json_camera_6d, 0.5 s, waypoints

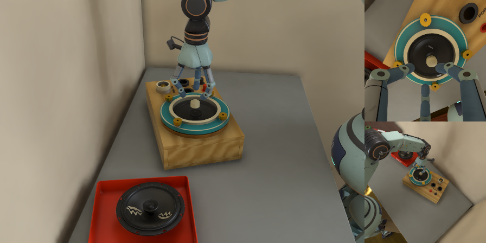R 34 -86 983, -1 82 58, 95 -17 26, 48, tips 0 -32 146, 27 16 146, -28 16 147. Base. Camera 688, 1 -82 -58
{"arm": {"position": [0.034, -0.086, 0.983], "rotation": [-0.306, -0.552, 0.776, 0.952, -0.169, 0.255], "gripper": 0.048, "thumb": [0.000, -0.032, 0.146], "index": [0.027, 0.016, 0.146], "middle": [-0.028, 0.016, 0.147]}, "base": [0.000, 0.000, 0.000]}

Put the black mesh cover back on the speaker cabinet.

{"arm": {"position": [0.028, -0.086, 0.935], "rotation": [-0.378, -0.537, 0.754, 0.926, -0.214, 0.311], "gripper": 0.048, "thumb": [0.000, -0.033, 0.146], "index": [0.028, 0.016, 0.146], "middle": [-0.028, 0.016, 0.147]}, "base": [0.000, 0.000, 0.000]}
